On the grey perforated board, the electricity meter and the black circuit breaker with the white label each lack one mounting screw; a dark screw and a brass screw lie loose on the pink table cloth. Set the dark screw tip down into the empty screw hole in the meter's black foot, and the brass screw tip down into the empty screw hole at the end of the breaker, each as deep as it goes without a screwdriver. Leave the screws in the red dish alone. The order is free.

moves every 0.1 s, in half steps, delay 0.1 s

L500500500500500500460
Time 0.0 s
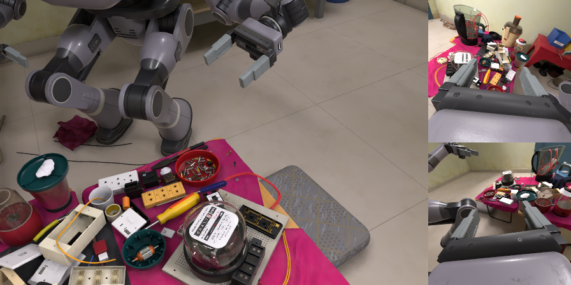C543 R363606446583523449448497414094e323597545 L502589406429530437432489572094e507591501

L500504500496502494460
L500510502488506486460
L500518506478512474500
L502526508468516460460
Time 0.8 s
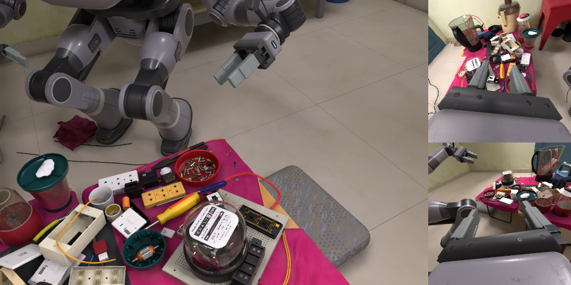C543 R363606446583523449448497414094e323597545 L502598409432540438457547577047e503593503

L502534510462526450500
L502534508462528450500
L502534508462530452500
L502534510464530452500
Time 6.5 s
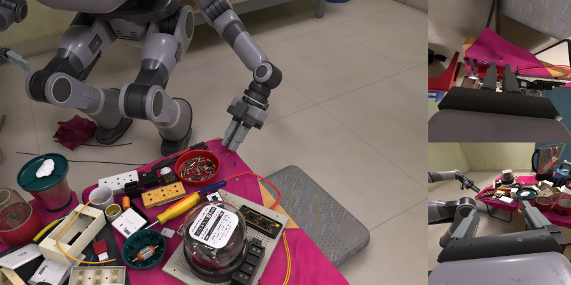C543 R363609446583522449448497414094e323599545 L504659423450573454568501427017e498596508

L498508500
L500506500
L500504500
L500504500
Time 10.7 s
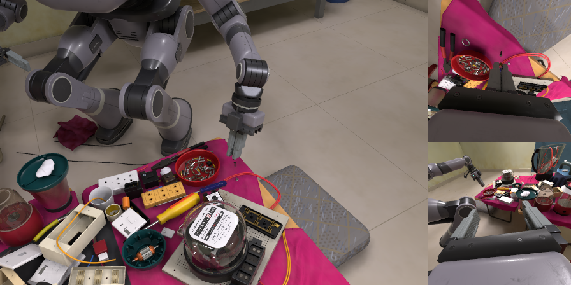C543 R363609446583523449448497414094e323599545 L507652406481596478582503442006e507597489

L511524428520488482500
L507520444514492488500
L506512464508496492500
L502506484
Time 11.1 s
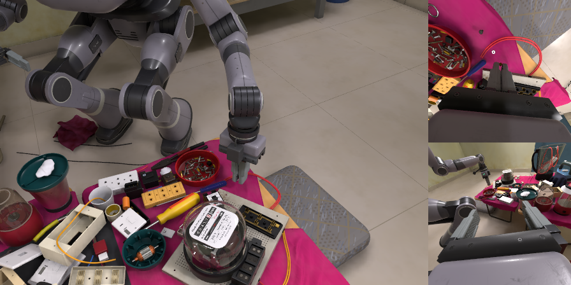C543 R363609446583523449448497414094e323599545 L510657391495600492587501451006e505596466

hold
L500500500
L500500500500498500500
hold
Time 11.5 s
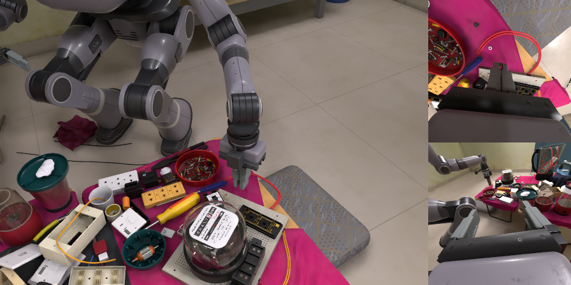C543 R363609446583523449448497414094e323599545 L510657388497600494587499451006e505596463

hold
hold
L494506494
L488514488500502502500
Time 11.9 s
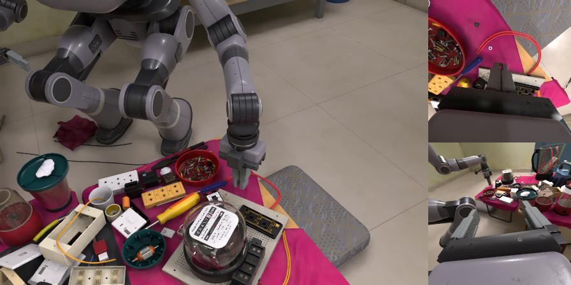C543 R363609446583522449448497414094e323599545 L510658388497600494588500452006e504596463

L488516486
L490514488
L490506488
L492498490
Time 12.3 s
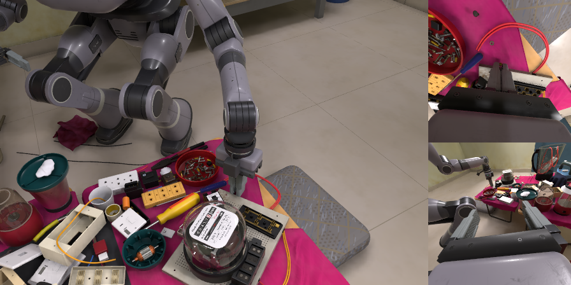C543 R363609446583522449448497414094e323599545 L507661385496600494587500451006e502596459

L494494492
L496494492
L496494492
L496496492
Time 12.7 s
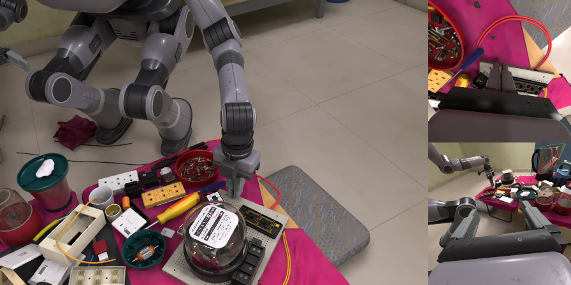C543 R363609446583522449448497414094e323599545 L506660384496600494587500451006e502596458

hold
hold
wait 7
L502494502500502500500
L502486504500508500500
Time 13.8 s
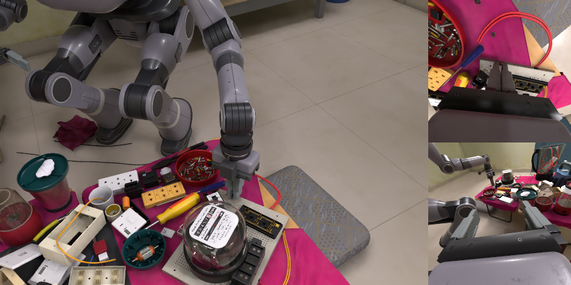C543 R363609446583523449448497414094e323599545 L506659383496600494587500451006e502595457

L500474504500526498500
L496466504500544496500
L490472504500554494500
L486484504502560494500
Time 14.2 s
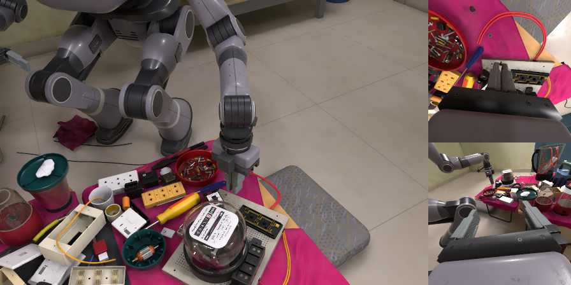C543 R363609446583522449448497414094e323599545 L505653384497600494573498432006e506593458

L484490504502564494500
L484490504502564494500
L484492506502562494500
L482492504502562494500
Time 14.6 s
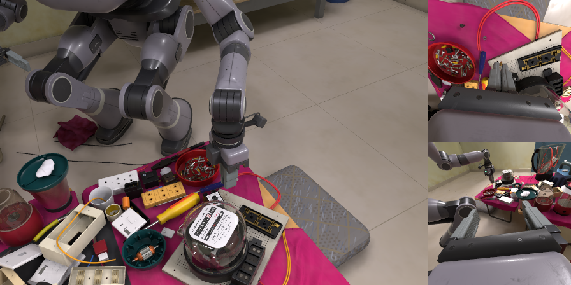C543 R363609446583522449448497414094e323599545 L502651384499600497538497408006e509591458

L482492504502564494500
L482494504502564494500e510490494
L482496504504562494500e506492494
L482498506504562494500
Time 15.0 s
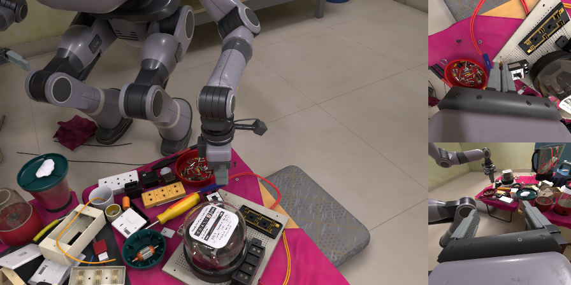C543 R363609446583522449448497414094e323599545 L499649385503600498491498400006e512588456

L480498506506562492500
L478500506506562492500
L478500504506564492500
L478502506506562492500
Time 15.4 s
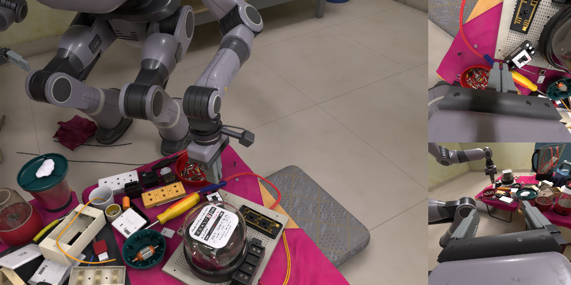C543 R363609446583522449448497414094e323599545 L494649386508600500446504416006e514586454

L480504506506558492500
L482504504506552494500
L486502502506538496500
L492500502504524496500
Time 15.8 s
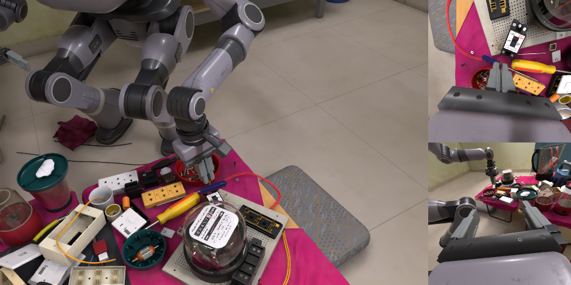C543 R363609446583522449448497414094e323599545 L489650387514599500414512451006e514583450

hold
L498500500500502500500
hold
hold
hold
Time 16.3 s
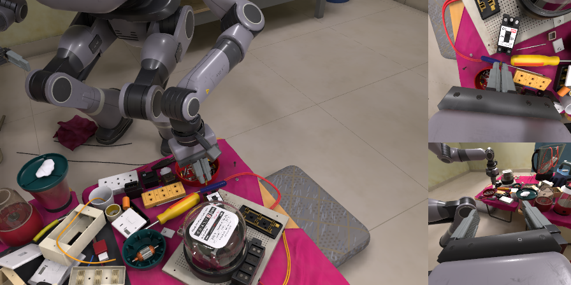C543 R363609446583523449448497414094e323599545 L489650388515599500411514457006e514583450

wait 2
L504504490
L508508482
L508510480498502500500
L508512482
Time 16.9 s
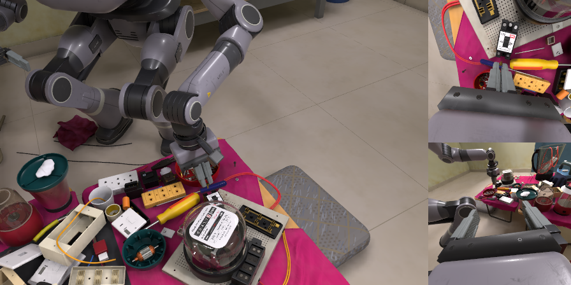C543 R363609446583523449448497414094e323599545 L490651385515599500410513458006e512583448

L506512486
L502510494
L500508496
L500508498
